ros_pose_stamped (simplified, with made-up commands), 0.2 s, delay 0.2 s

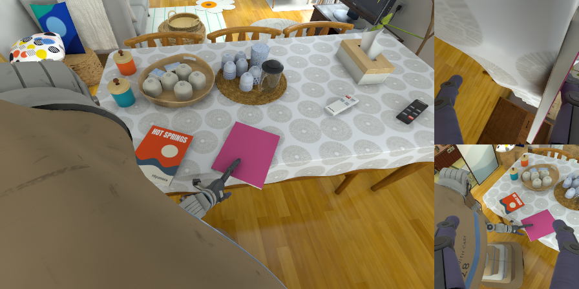R 287 14 1327, -15 80 -59, 97 1 -23, 126, tips 0 -74 146, 0 74 147. L 319 236 672, 85 8 -52, 49 23 84, 126, tips 0 79 144, 0 -71 147. Head 47 55. Camera 69 52 1349, 38 41 -82, 73 -68 0
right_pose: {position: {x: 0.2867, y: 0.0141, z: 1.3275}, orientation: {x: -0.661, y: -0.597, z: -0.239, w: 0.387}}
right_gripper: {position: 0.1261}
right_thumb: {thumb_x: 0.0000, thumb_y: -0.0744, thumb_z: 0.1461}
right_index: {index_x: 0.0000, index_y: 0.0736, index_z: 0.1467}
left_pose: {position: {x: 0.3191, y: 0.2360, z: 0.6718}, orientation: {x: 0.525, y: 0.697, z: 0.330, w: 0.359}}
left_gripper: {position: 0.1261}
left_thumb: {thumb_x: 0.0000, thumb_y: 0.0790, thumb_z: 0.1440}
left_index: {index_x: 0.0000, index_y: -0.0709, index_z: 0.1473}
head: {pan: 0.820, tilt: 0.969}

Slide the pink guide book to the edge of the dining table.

right_pose: {position: {x: 0.2866, y: 0.0145, z: 1.3276}, orientation: {x: -0.661, y: -0.598, z: -0.238, w: 0.386}}
left_pose: {position: {x: 0.2781, y: 0.2599, z: 0.6774}, orientation: {x: 0.548, y: 0.647, z: 0.390, w: 0.360}}
left_gripper: {position: 0.1149}
left_thumb: {thumb_x: 0.0000, thumb_y: 0.0677, thumb_z: 0.1483}
left_index: {index_x: 0.0000, index_y: -0.0639, index_z: 0.1499}
